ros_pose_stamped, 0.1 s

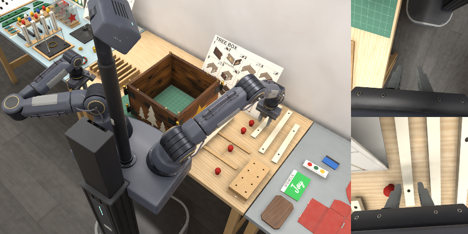R 588 -383 58, 0 0 -100, -13 -99 0, 35. L 152 426 164, 0 0 -100, -100 -8 0, 30. Base. Camera -523 -569 1313, 54 35 -77, 56 -83 1
right_pose: {position: {x: 0.5883, y: -0.3832, z: 0.0578}, orientation: {x: 0.998, y: -0.066, z: -0.001, w: 0.000}}
right_gripper: {position: 0.0348}
left_pose: {position: {x: 0.1523, y: 0.4256, z: 0.1637}, orientation: {x: 0.735, y: -0.678, z: 0.000, w: 0.001}}
left_gripper: {position: 0.0297}
base: {forward: 0.0000, left: 0.0000, turn_left: 0.000}

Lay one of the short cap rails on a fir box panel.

right_pose: {position: {x: 0.6130, y: -0.3840, z: 0.0709}, orientation: {x: 0.998, y: -0.065, z: -0.002, w: 0.000}}
right_gripper: {position: 0.0460}
left_pose: {position: {x: 0.1527, y: 0.4253, z: 0.1634}, orientation: {x: 0.735, y: -0.678, z: 0.001, w: 0.000}}
